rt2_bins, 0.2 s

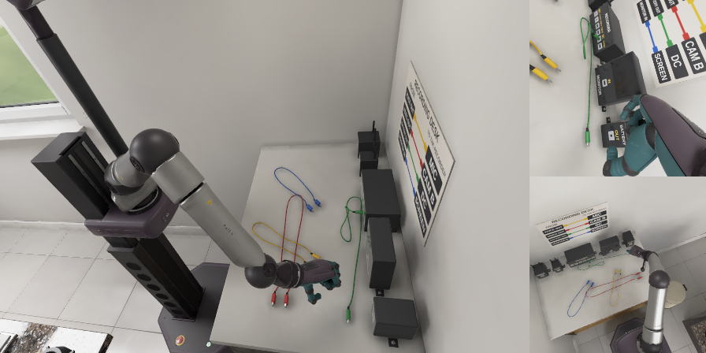R 668 -195 131, 38 -21 -90, 66 74 11, 30, tips 17 15 109, 16 77 109, 6 43 74, -10 40 66, -22 39 59. Base. Camera 693 -554 911, -24 70 -68, 97 16 -18

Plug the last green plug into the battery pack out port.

0 133 127 124 129 132 108 211 129 134 128 129 121 129 128 128 128 128 128 128 128 128 128 128 128 128
